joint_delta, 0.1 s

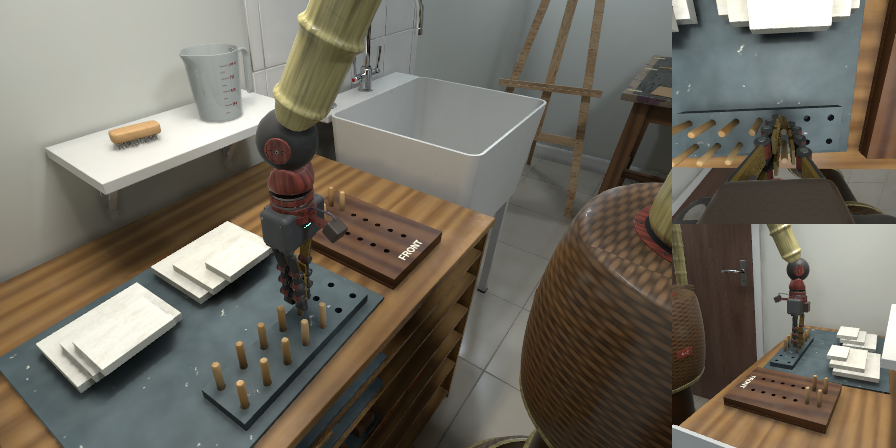R joints -36 27 39 89 0 26 24, 472 317 814, 0 0 -100, 21 -98 0, 10. Torso joints 265. Base. Camera 42 613 1310, 62 -55 -56, -67 -75 -1

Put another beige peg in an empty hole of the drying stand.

R500486495508500511500490 B500500500
